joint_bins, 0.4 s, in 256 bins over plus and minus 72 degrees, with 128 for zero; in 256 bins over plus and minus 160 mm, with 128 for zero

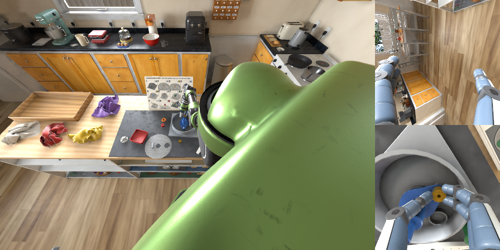R joints 47 39 39 28 -107 45, 491 -583 73, 0 0 -100, -1 -100 0, 15, tips 0 -16 145, 12 16 146, -12 16 146. L joints 30 -18 140 0 -107 0, 408 407 267, 71 41 -57, -49 -28 -82, 126, tips 0 75 145, 12 -74 147, -12 -74 147. Torso joints 768. Base. Head -54 56. Camera 75 -59 922, 33 -45 -83, -81 -59 0

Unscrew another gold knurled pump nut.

129 125 133 133 130 137 30 128 120 131 128 132 129 128 132 129 128 128 128 128 128 128 255 128 128 128 128 128 128 128 128 128 128 128 128 128 128 128
